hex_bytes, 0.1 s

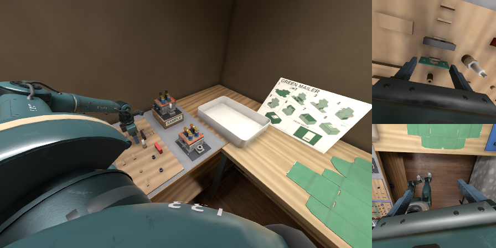R 453 88 -8, 0 100 0, 79 0 -62, 110. L -306 552 494, 0 100 0, 59 0 -80, 79. Base. Head 38 42. Camera 581, 0 67 74, 100 0 0

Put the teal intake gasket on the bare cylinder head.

800800800800800800000803801804800800800657800800800800800
